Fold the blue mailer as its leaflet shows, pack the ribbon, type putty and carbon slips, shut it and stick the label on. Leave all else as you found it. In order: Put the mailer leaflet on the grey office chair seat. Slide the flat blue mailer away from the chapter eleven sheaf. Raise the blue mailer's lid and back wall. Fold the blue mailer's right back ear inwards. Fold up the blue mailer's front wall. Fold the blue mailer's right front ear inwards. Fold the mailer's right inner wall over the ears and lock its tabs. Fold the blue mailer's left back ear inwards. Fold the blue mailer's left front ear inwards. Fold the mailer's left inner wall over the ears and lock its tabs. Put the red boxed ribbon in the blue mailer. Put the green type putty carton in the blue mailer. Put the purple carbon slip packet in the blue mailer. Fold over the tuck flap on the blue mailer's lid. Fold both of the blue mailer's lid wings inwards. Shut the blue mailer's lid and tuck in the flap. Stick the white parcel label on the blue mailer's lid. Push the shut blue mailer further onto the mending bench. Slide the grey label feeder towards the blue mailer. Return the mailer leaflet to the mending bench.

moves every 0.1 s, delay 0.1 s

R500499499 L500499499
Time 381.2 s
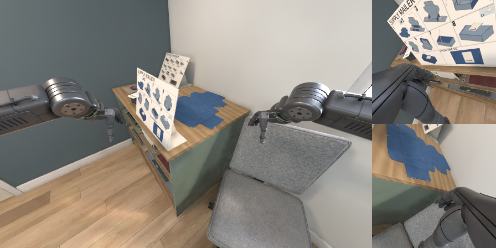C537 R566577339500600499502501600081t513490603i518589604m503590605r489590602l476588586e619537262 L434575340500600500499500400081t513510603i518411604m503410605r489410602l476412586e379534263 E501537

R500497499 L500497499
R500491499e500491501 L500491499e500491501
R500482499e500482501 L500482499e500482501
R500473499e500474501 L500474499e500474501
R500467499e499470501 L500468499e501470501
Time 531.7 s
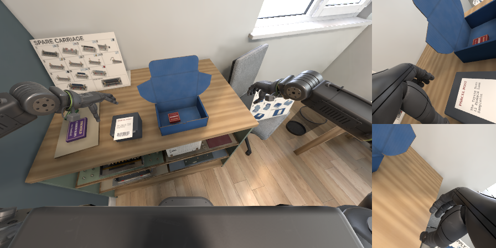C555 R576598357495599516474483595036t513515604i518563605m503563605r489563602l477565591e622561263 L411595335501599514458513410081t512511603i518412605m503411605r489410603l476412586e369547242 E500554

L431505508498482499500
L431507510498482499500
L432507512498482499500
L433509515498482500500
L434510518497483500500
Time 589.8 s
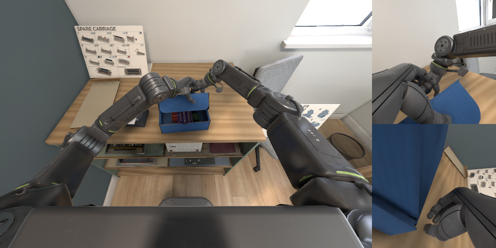C555 R514620382500599514400499507008t513529604i517550605m503549605r490550603l476551592e565568309 L508586349556582511478527406058t513496604i517425606m503425605r489425602l477424591e416590294 E500554

R491499486500493500500r500494500l501494500 L499506498493498503500
R490499486500493500500t500504500i500495500m500496500r500495499l501495499 L499512497488497506500t499498500i500502500m500503500r500502500l500502500
R493499490500495500500t500504500i500495500m500496500 L499514497490497508500t499495500i500501500m500501500r500502500e505492508
Rt500502500i500498500m500499500 L500514497496499508500t500490500i500504500m500502500r500505500l500505500e501492506
Rt501511496i500493497m500498499r500499500 L500511497505501507500t499492500i500503500e497496501
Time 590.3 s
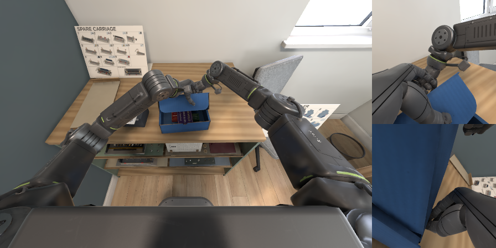C555 R511620378499599514400499498000t513534605i518544606m503544605r490543602l477544591e566569308 L507591349549587503479515403051t514491604i517427606m503427605r489428602l477427591e418588296 E500554

Rt503525488i499485493m501493497 L500509497512503505500t499492500i500504500m500503500r500506500l500505500
Rt504529484i498484492m501492496 L501509496516505505500t499494500i500504500m500504500r500505500l500504500
Rt504520491i499490495m500495498 L501510495519506506500i500505500r500504500
Rt503509496i501496498m499498499 L501511495520505506500t498495499i500505499m500504499r500503500l500503500
Rt502500500i501499500m499500500 L502513493521505506500t498495499i500505499r500503500l500503500
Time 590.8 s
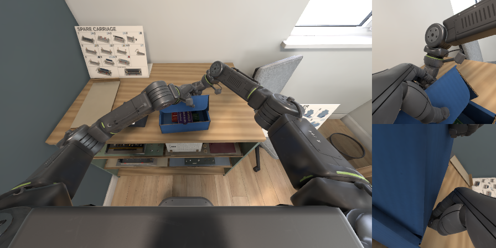C555 R511620378499599514400499498000t510538603i516543605m503543605r490542602l477544591e566569308 L507595348542589520471533410041t515485604i518432605m503432605r489435602l477433592e415590293 E500554

L502517490522503505500t498495500i500505500m500503500r500503500l500503500
Rt501501499i501498499 L502520487522502504500t498495499i500505500r500503500
Ri500498499 L502522486519501503500m500502500l500502500
L502524486516501502500t498495499i500505500m500502500r500502500l500502500
L502524487e498518481
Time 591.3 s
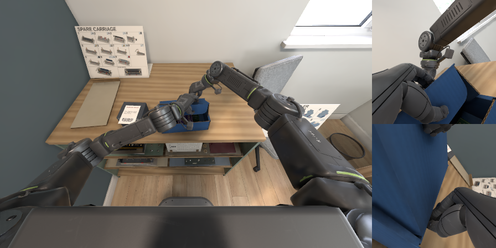C555 R511620378499599514400499498000t511536603i518541605m503543605r490542602l477544591e566569308 L508602344538581544467556424037t515483604i518433605m503435605r489438602l477437591e414599285 E500554

Rm501499500 L501523488504500500500e499513485
L501517492r500502499
Rt501503499 L501509496499500500500i500504500
hold
Lt498496500i500502500r500501500
